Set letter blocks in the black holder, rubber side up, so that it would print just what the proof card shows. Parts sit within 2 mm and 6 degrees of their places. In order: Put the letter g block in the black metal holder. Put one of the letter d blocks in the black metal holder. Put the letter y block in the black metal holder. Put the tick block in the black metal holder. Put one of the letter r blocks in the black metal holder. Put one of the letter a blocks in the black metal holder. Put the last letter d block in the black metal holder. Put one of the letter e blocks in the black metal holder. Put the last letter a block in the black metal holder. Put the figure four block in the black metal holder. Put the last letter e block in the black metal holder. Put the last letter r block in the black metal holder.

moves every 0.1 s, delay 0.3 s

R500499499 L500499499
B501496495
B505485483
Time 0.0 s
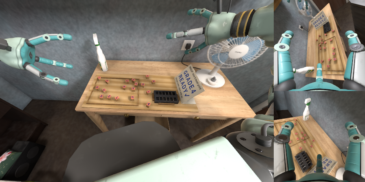C550 R547538352442541570580514558142t500418647i571541647m429541647e629563296 L440550322586543526517524404142t500582647i571459647m429459647e372574260 E484550

B509469466
B512455450
B514445438
B515439432
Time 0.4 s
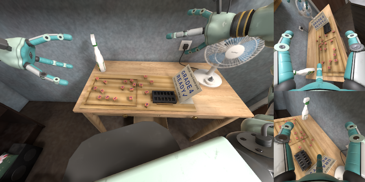C549 R549538357443541571581513557142t500418647i571541647m429541647e633564301 L442551329587542525516524404142t500582647i571459647m429459647e375575269 E484550

B515439432
B514445438
L497498495 B512456449
B509470465
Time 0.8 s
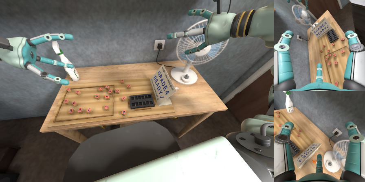C551 R556539354445541573583515554142t500418647i571541647m429541647e634564292 L448551329588543521512524404142t500582647i571459647m429459647e375575271 E484550

B504485483
hold
hold
hold
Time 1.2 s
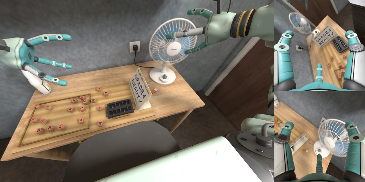C550 R551539351442540571581515557142t500418647i571541647m429541647e631563294 L443550322587544525515524404142t500582647i571459647m429459647e373575260 E484550

R503500501
hold
hold
hold
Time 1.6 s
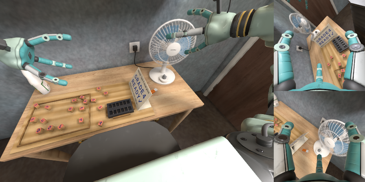C550 R547539356442541571581514557142t500418647i571541647m429541647e629565299 L440551327587543525516524404142t500582647i571459647m429459647e371576267 E484550

hold
hold
hold
hold
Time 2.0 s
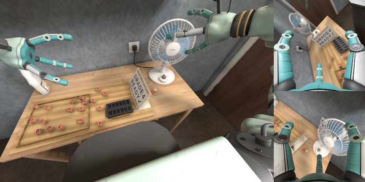C550 R549539351442541570580514558142t500418647i571541647m429541647e631564295 L442550321587543526517524404142t500582647i571459647m429459647e373575260 E484550

E501500
E516498
E545496
E579492
E604490
E610489
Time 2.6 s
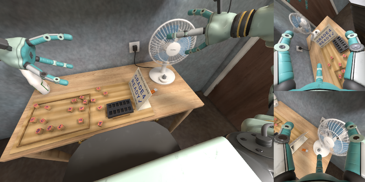C550 R550539351442541570580514558142t500418647i571541647m429541647e631564295 L443551321587543526516524404142t500582647i571459647m429459647e374575260 E485550

E593491
E560494
hold
hold
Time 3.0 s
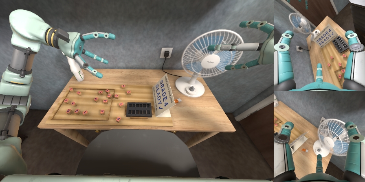C549 R581540334466541585594514531142t500418647i571541647m429541647e642565256 L470552339590543498486524404142t500582647i571459647m429459647e386577301 E507548

hold
hold
hold
hold
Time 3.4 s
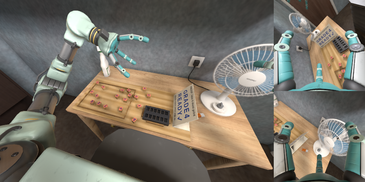C547 R607542312489541591599514506142t500418647i571541647m429541647e646567221 L501554344587543475463524410142t500582647i571459647m429459647e410578329 E516547

L495502499498499500500t500495500i495503500m505503500
L490505498496498501500t500488500i489506500m511506500
L482510498494497502500t500488500i490506500m510506500
L476513498492496504500t500490500i491505500m509505500
L468517500489494505500t500494500i490506500m509506500
L462519501486492507500t500495500i490506500m510506500
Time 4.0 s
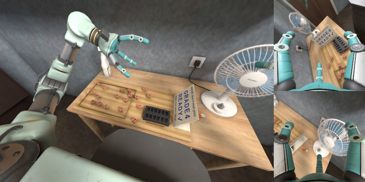C547 R608542311489541591599514505142t500418647i571541647m429541647e646567220 L500555344587543475463521409131t500574647i563463647m437463647e408579328 E516547

L458520503485491508500t500495500i490506500m510505500
L457520505484491510500t500494500i490506500m510505500
L458519508485491512500t500493500i490506500m510506500
L458518511485490513500t500492500i490506500m510506500
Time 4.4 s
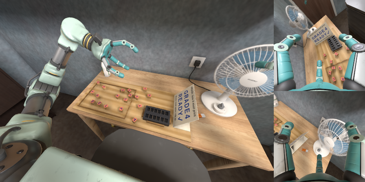C547 R608542311489541591599514505142t500418647i571541647m429541647e646567220 L490561344586545475469507405107t500565647i552470647m448470647e399580321 E516547

L459517513486489515500t500491500i490506500m510506500
L459516515487489515500t500491500i490506500m510506500
L461516517488488517500t500491500i489506500m511506500
L462517519489488517500t500490500i489506500m511506500
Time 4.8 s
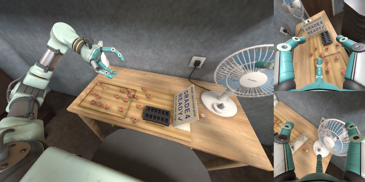C547 R608542311489541591599514505142t500418647i571541647m429541647e647567220 L475568348582552476481486403084t500556647i541477647m459476647e390576315 E516547

L464518521489487518500t500488500i490506500m511506500
L465519523490487519500t500488500i495503500m505503500
L467520524492487520500t500487500i496502500m504503500
L469520525493487520500t500493499i498501499m502501499
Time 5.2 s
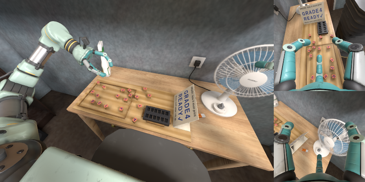C547 R608542311489541591599514505142t500418647i571541647m429541647e647567220 L462575354574564479499470405057t500544647i528484647m471483647e386570313 E516547

L471522525495487520500i494503498m506504498
L472523526495486520500t500496500i499500500m501500500
L474525526497486520500t500497499i498501499m502501499
L475525527498486519500t500496499i498502499m502501499
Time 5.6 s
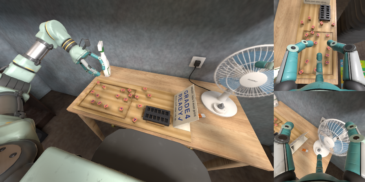C547 R608542311489541591599514505142t500418647i571541647m429541647e647567220 L450582363561577482521462410041t500531647i523487647m477486647e387565315 E516547

L477526528499487519500t500499500i501500500m499500500
L478527528499487519500t500498500i498501500m502502500
L480529528500487519500i498501500m502501500
L480530527501487519500t500500501i500499500m500499500
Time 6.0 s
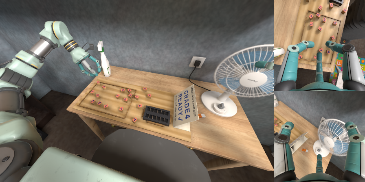C547 R608542311489541591599514505142t500418647i571541647m429541647e647567220 L441591372545588487543466417034t500527646i520488645m480488645e390562318 E516547

L482531527502488518500t500500501i503498501m497498501
L482531526503488517500
L485530524503489516500
L487527521503491514500
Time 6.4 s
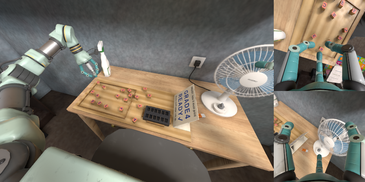C547 R608542311489541591599514505142t500418647i571541647m429541647e647567220 L433602382526596492562477425032t500527646i520488646m480488646e395562323 E516547

L489523518503493512500
L491519515503494510500
L493514511503495508500e510499507
L496510508502496505500
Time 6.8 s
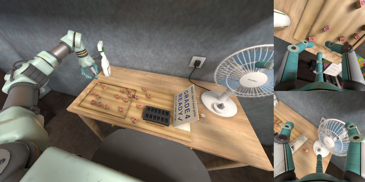C547 R608542311489541591599514505142t500418647i571541647m429541647e647567219 L427612391509600497573491433036t500527647i522487647m478487647e401564327 E516547

L497505504
L499502501501499501500
hold
hold
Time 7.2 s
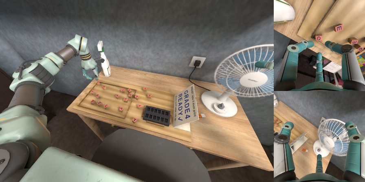C547 R608542311489541591599514505142t500418647i571541647m429541647e647567219 L425618395501600499578499437037t500527647i522487647m478487647e403563328 E516547

hold
hold
hold
L499497498
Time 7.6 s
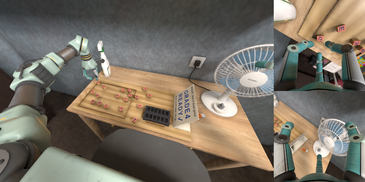C547 R608542311489541591599514505142t500418647i571541647m429541647e647567219 L425618395500600500578500437037t500527647i522487647m477487647e403564328 E516547

hold
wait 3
L501508498
L503517497
L503525496
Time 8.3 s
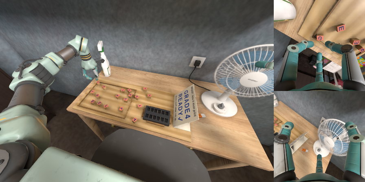C547 R608542311489541591599514505142t500418647i571541647m429541647e647567220 L425618395500600500578500437037t500527647i522487647m477487647e403563328 E516547

L502526497
L501523498
L500517499t500495500i497502500m504502500
L500509499t500494500i496503500
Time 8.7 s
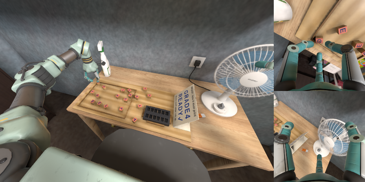C547 R608542311489541591599514505142t500418647i571541647m429541647e647567220 L425625395500600500578500437037t500527647i522487647m477487647e403567328 E516547

Lt500494500m504503500
L500500499t500496500i496503500m504503500
Lt500498499i498502499m502501499
Lt500497498i496503498m503502498
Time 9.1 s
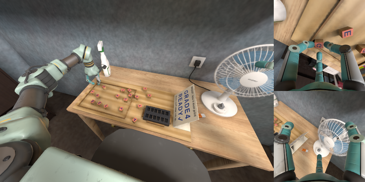C547 R608542311489541591599514505142t500418647i571541647m429541647e647567219 L426630394500600500578500437028t500521647i520488647m481489647e403570327 E516547

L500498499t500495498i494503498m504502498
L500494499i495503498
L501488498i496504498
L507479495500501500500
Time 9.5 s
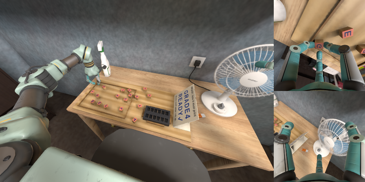C547 R608542311489541591599514505142t500418647i571541647m429541647e646567220 L425630395500600500578500437024t500520646i518488646m484491645e403570327 E516547

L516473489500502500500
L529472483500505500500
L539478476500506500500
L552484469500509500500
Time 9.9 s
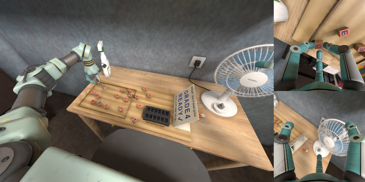C547 R608542311489541591599514505142t500418647i571541647m429541647e647567219 L428624393500600500577500436022t500520647i517488646m486492645e402567327 E516547

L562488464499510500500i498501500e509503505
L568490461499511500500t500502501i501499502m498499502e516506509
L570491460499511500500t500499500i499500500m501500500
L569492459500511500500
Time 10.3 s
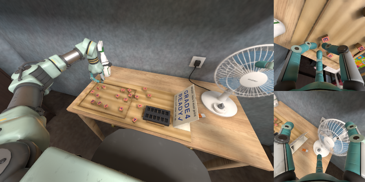C547 R608542311489541591599514505142t500418647i571541647m429541647e647567220 L443618384500600501571501430016t500516645i514492645m486492645e402565327 E516547

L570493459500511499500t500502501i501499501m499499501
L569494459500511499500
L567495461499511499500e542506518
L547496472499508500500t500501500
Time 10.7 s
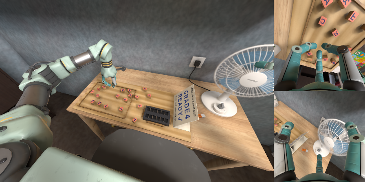C547 R608542311489541591599514505142t500418647i571541647m429541647e646567219 L467616371499600501561501421016t500516646i514492645m486492645e410567332 E516547

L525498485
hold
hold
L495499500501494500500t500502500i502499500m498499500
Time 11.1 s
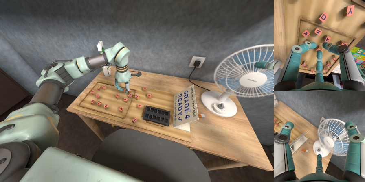C547 R608542311489541591599515505142t500418647i571541647m429541647e646567219 L485615361499600500553501415021t500519646i516491647m485491647e420568336 E516547

L491500502501486500500t500505500i504498500m495498500
L485500504502476499500t500504500
L480501505503467499500e484503493
L474501507504457498500
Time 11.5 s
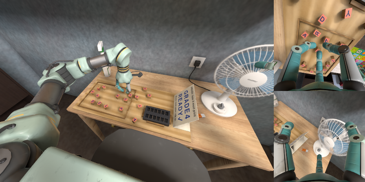C547 R608542311489541591599514505142t500418647i571541647m429541647e646567219 L485615361499600501558501418024t500521646i517490647m483490646e420569336 E516547

L470503508504449498500e477503489
L467503509504444496500e476507487
L467503509504442496500e475505486
L466503509504442495500e477506486
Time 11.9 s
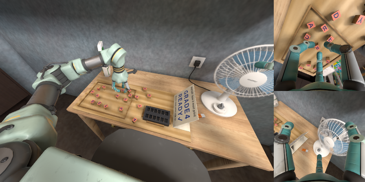C547 R608542311489541591599514505142t500418647i571541647m429541647e646567219 L477616363500600504588502452030t500523646i520489647m480489647e413570333 E516547

L467503509504442494500
L466503509504442493500e479507485
L467503509503442493500e479508484
L466503509503442492500e480507484
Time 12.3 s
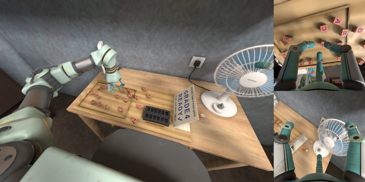C547 R608542311489541591599514505142t500418647i571541647m429541647e646567219 L466618367501600509598497518030t500523646i520489647m480489647e405572328 E516547

L467503509503442492500e481506484
L466503509503442491500e482506484
L467503509503443490500
L467503509503443489500
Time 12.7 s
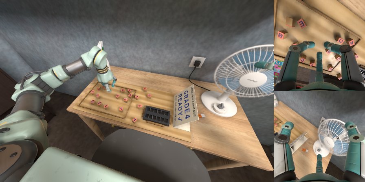C547 R608542311489541591599514505142t500418647i571541647m429541647e646567220 L455619370502599514564488576030t500523646i520489647m480489647e397575322 E516547

L467503509503443489500e485507484
L467503509502443488500e486505485
L467503509502444488500
L471503508502449488500
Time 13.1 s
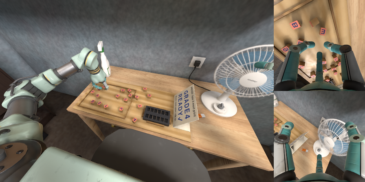C547 R608542311489541591599514505142t500418647i571541647m429541647e646567219 L444620374503598519501481598030t500523646i520489647m480489647e391577316 E516547

L475502507502456489500
L481501505501466491500
L485500504501475494500
L491499502500486497500
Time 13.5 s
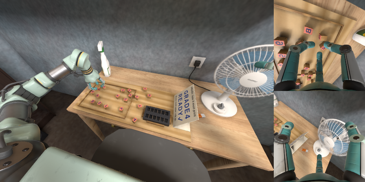C547 R608542311489541591599514505142t500418647i571541647m429541647e647567220 L434622377504597523442483580030t500523646i520489647m480489647e387579311 E516547

hold
L499499499500498499500
hold
hold
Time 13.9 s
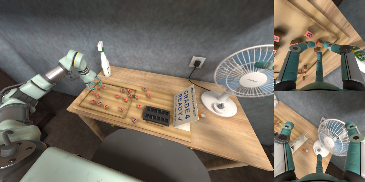C547 R608542311489541591599514505142t500418647i571541647m429541647e647567220 L430622379504597524425487564030t500523646i520489647m480489647e386580309 E516547

hold
L502504498497501501500
L504509497495501501500
L505514497494501501500
L504515499495500501500
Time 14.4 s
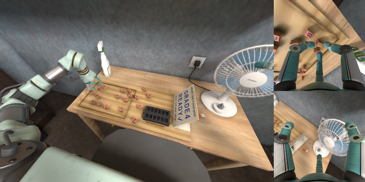C547 R608542311489541591599514505142t500418647i571541647m429541647e647567220 L430622379505597525424487564030t500523646i520489647m480489647e386581309 E516547

L502515500e506503505
L501513501e504501504
L501510500
L500507500t500496500i496502500m504502500
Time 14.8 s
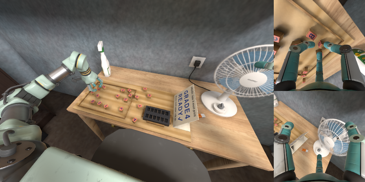C547 R608542311489541591599514505142t500418647i571541647m429541647e647567220 L431627378503598518425491565030t500523646i520489647m480489647e388582311 E516547

L500504500t500495500i495503500
Lm504502500
Lt500495500i496503500m505502500
Lt500498499i497502498m503502498
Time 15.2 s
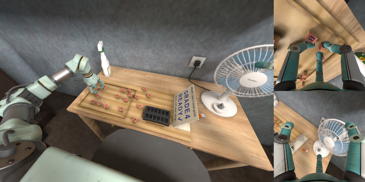C547 R608542311489541591599514505142t500418647i571541647m429541647e647567220 L431631378503598518425491565027t500521646i518489647m481490647e388582311 E516547

Lt500498499i496502498m504503498
Lt500496499i495502498m505504498
Lt500496499
hold
